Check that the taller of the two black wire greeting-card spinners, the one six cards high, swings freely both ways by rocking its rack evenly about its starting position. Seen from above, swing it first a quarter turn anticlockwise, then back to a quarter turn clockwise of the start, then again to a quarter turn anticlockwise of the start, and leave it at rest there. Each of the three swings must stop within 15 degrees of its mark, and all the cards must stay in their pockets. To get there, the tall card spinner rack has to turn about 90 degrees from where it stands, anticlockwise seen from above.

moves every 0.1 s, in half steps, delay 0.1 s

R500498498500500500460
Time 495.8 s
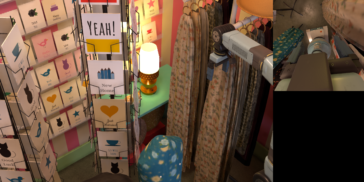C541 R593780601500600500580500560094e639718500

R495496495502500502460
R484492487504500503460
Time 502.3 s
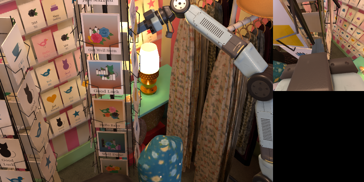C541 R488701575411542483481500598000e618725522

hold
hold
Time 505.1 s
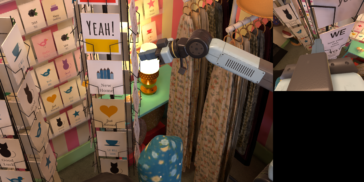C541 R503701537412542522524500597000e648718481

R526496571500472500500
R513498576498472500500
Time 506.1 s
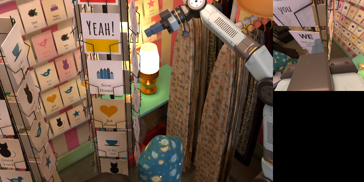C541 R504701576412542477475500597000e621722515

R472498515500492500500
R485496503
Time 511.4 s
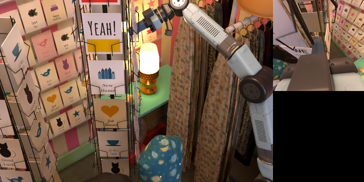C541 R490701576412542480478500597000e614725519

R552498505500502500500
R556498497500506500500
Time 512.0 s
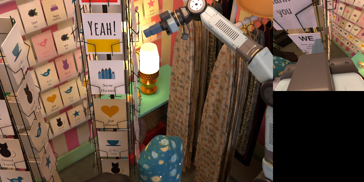C541 R507701569409542492492500600000e633719501

R508498422500528498500
R500498420500530500500
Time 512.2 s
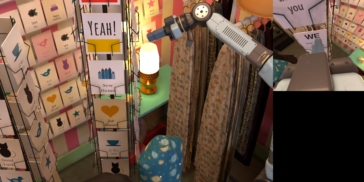C541 R508701561409542502502500600000e640718493

R492498421500530500500
R488498422500528498500
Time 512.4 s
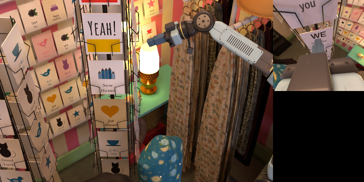C541 R507701552410542512513501599000e645717487

R485498423500528498500
R484496421502530500500
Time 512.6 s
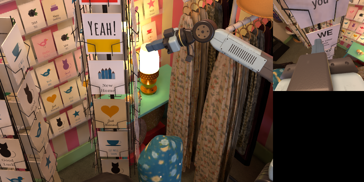C541 R505702544412543521523500597000e648718483

R478496430502528500500
R469496444500522500500
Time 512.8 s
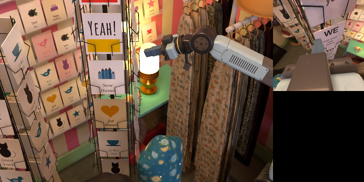C541 R503701536415542531534499594000e649718480

R467498464498518500500
R470498479500512500500
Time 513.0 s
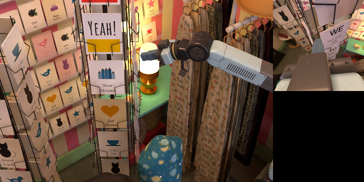C541 R499701532417542536540500592000e647718480

R477498493500506500500
hold
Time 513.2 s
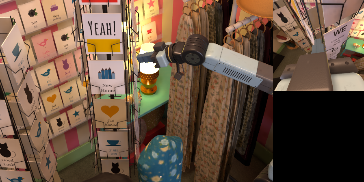C541 R497701531418542538542500591000e644718482

hold
hold
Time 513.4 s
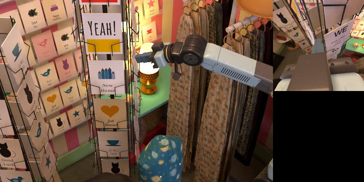C541 R496701531418542538542500591000e644718482

R500498500
R495498503
R486498507
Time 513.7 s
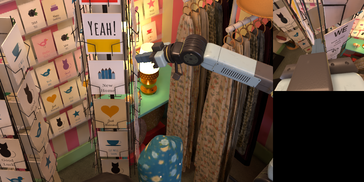C541 R496701531418542538542500591000e644718482

R477498514
R472498515
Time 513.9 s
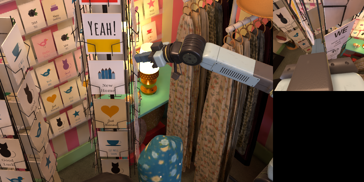C541 R494701532418542538542500591000e641718485

R472498515
R473498511
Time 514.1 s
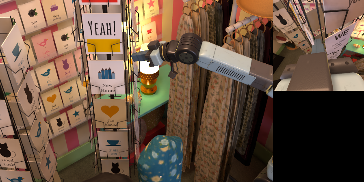C541 R491701534418543538542500591000e639718487

R478496510
R480498508
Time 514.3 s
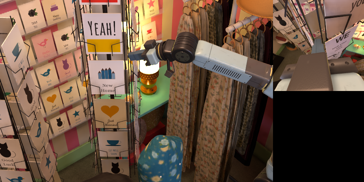C541 R488701535418543538542500591000e636718490

R488496510500498500500
R500498510500494500500
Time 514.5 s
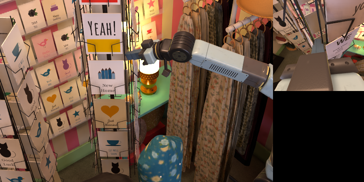C541 R486701536418543538542500591000e634718491

R514498519500490500500
R527496528500484500500
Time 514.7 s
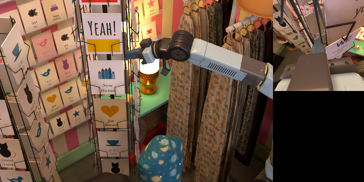C541 R486701537417543536540500592000e635718491

R533498548500476500500
R535498567500470500500
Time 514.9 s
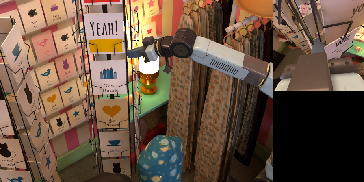C541 R489702541415543530533500594000e637718490

R530496582500466502500
R517496587500464502500
